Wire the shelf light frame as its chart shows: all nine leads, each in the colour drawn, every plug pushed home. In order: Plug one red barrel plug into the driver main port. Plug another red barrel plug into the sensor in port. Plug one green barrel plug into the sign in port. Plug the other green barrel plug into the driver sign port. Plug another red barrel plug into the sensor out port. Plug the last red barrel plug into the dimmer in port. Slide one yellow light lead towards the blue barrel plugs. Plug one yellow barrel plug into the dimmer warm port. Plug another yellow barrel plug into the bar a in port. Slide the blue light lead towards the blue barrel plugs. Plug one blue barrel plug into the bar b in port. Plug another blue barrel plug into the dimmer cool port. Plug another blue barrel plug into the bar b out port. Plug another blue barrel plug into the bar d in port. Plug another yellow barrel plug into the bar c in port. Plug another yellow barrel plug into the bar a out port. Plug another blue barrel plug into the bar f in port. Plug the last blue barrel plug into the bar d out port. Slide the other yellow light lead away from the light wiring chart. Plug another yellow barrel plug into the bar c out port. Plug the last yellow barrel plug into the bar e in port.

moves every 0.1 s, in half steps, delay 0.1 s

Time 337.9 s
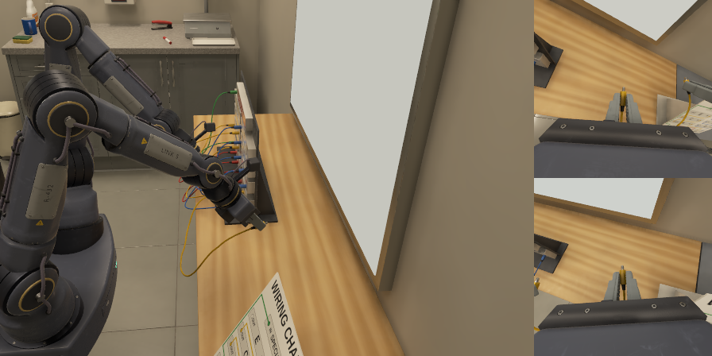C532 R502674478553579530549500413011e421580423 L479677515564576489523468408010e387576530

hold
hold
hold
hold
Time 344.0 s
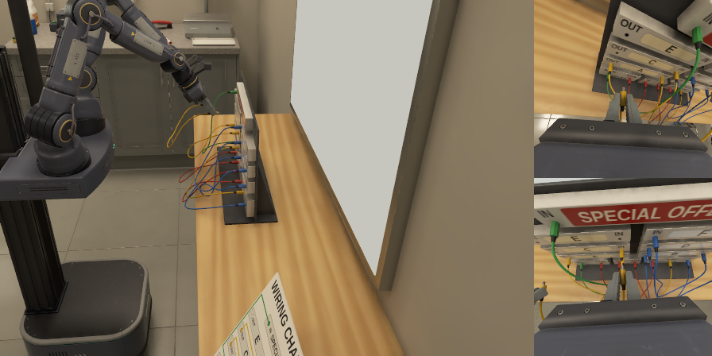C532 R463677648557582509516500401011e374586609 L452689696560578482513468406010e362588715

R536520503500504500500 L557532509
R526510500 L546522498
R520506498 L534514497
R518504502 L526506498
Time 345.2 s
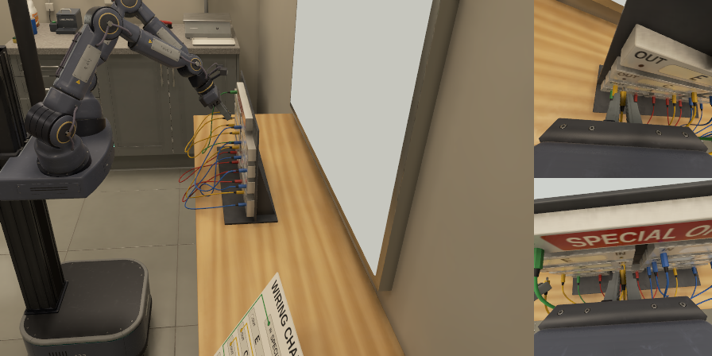C532 R476682650557582506512500401011e384593614 L470698700560578482511469406010e378598718

hold
R498498496
hold
hold
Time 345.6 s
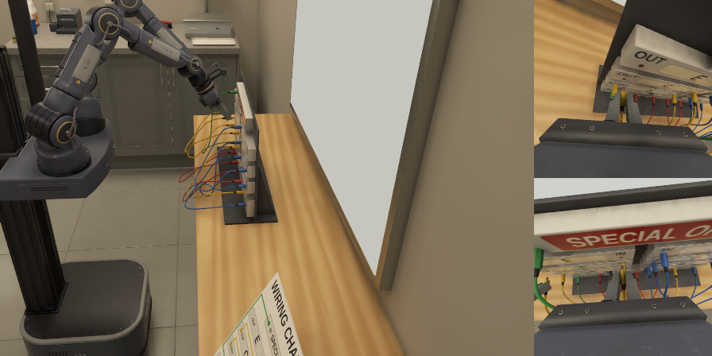C532 R476682650557582506512500401011e384593614 L470698700560578482511469406010e378598718

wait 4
R506498501 L506498501
R514500501502498502500 L514496501500502502500
R516500501 L516498501
R516498500 L516498500
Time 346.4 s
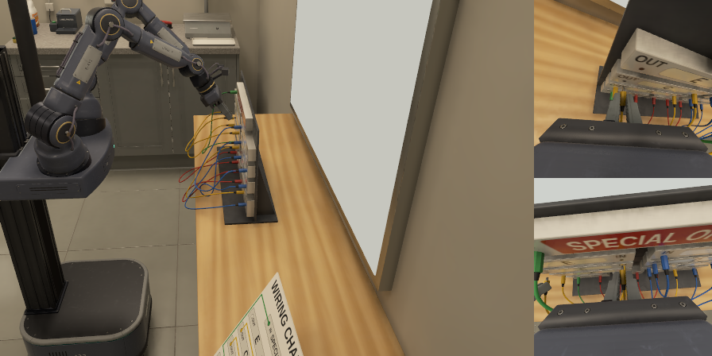C532 R477682651556582507512500401011e386594613 L471697700559578481511469406010e379599717

R512498501500500500500 L512498499
R512498499 L510496499
R514496499 L508496501
R518496500 L508496501
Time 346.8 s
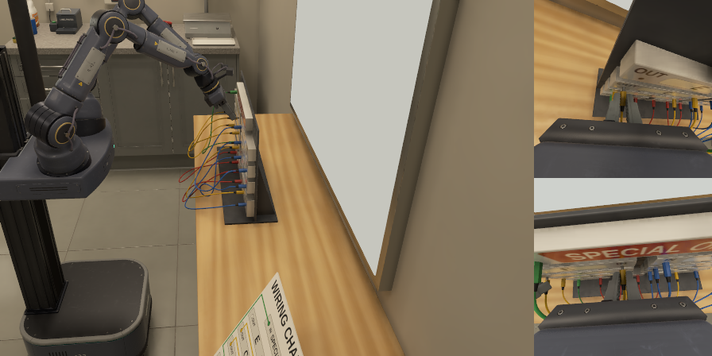C532 R480682651555583507512500401011e388595613 L474697701559579481511469406010e381600717

R522496500 L508496501
R524494500 L508496501
R522494500 L512496501
L516496502
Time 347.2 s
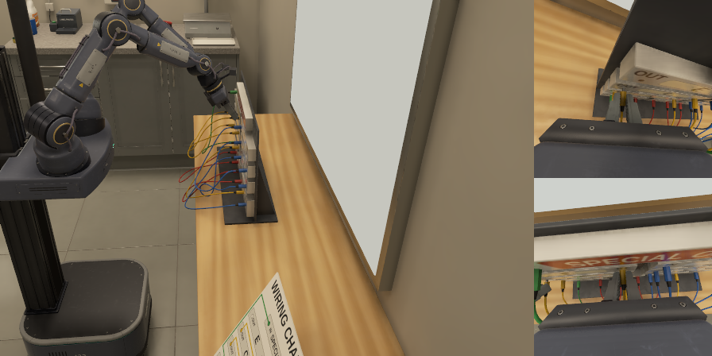C532 R482682651554584507512500401011e391597612 L474697701558579481511469406010e381600717

R510494499 L518494502
R504496498 L522494502
R502496498 L522494504
R500496498 L518494504
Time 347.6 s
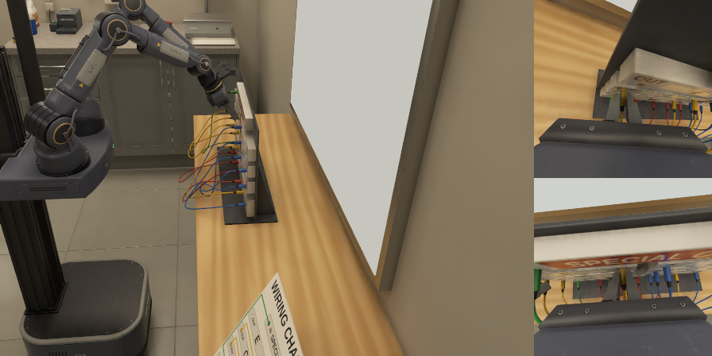C532 R482682651555584507512500401011e391596613 L476697701557579480511469406010e382601716

hold
hold
L512494501501498494500
R498498498 L504496500500498498500
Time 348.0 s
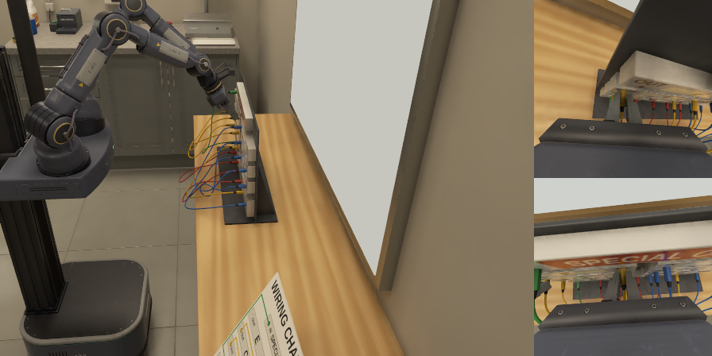C532 R482682651555583507512500401011e390596613 L476697701557580480511469406010e383601717

R496498498 L500496500
R494498497500500500500 L496498500500500498500
L494498499
L494498499500500500500
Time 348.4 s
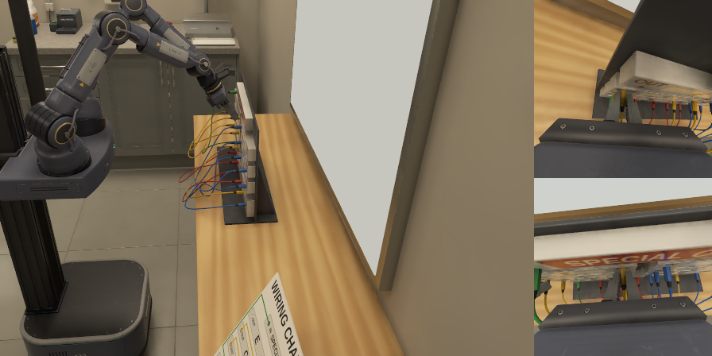C532 R482682651555583507512500401011e390596613 L476697701557580479510468406010e382601717

hold
hold
R494498497500500500519 L496498498502500500520
hold
L494498499
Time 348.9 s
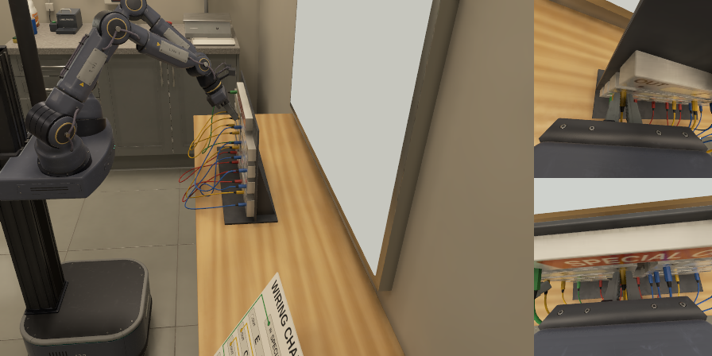C532 R482682651556583507512500401011e389596613 L476697701557580480510469406010e382600717

R494498497
hold
hold
hold
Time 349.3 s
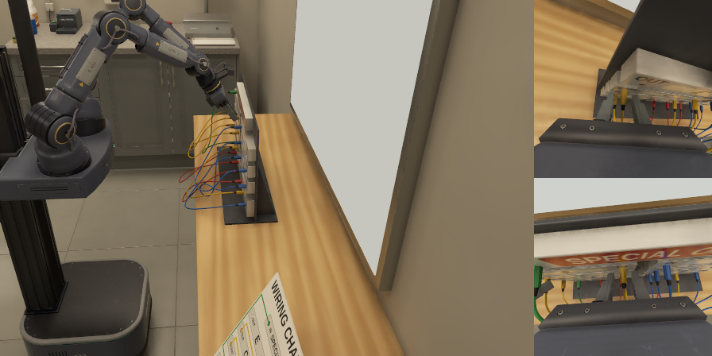C532 R481682651555583507512500401030e389595613 L475697701557580480511469406030e381600717

hold
R490494497 L496496498
R476484496 L490494497
R462474494 L484490498
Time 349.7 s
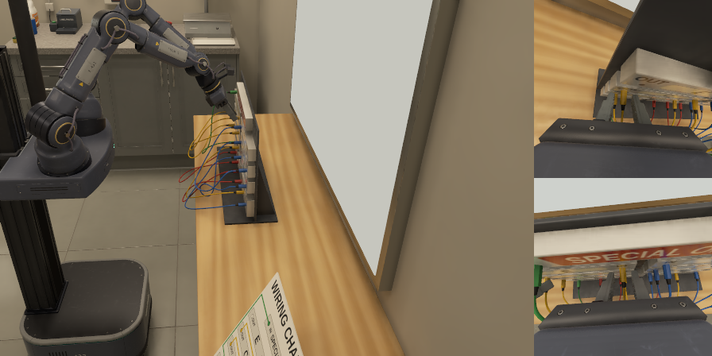C532 R480682651555583507512500401030e389595613 L475697701557580480511469406030e381600717

R455470492 L480488498
R445460491 L480486500
R427446489 L478486500502500500500
R418454470500498502500 L478486500
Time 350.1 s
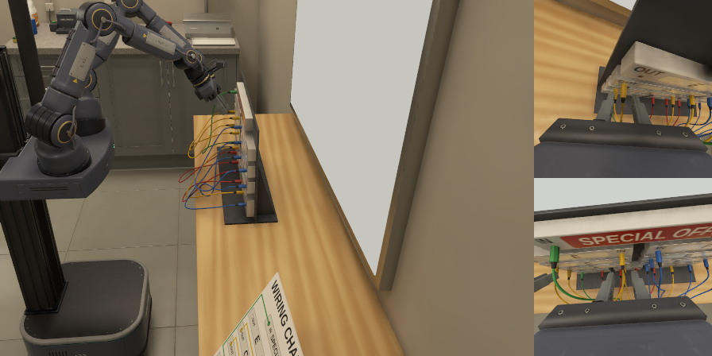C532 R470674650555583507512500401030e380589610 L471695701557580480511469406030e378598717

R421486438499492506500 L478484500504500500500
R432518413499488510500 L476482500
R443538402497486512500 L472478499506500501500
R447548397497486514500 L466476503508500503500
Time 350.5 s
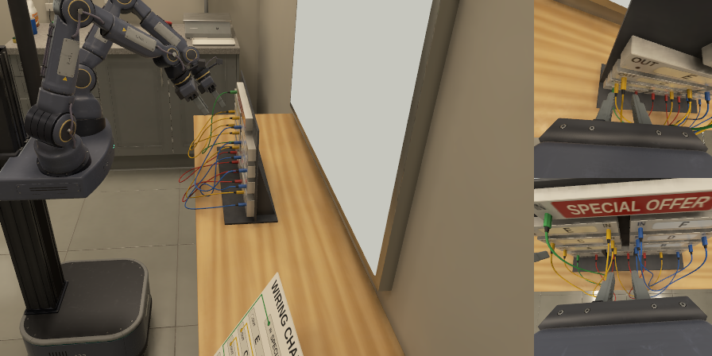C532 R455673636551585510519501402030e370580597 L467692702557580482511471405030e374594715

R447550397497484512500 L462472502508500501500
R448550395497484512500 L461472504508500501500
R447550397497486512500 L464474503508500501500
R451548403497486512500 L470478503506500501500
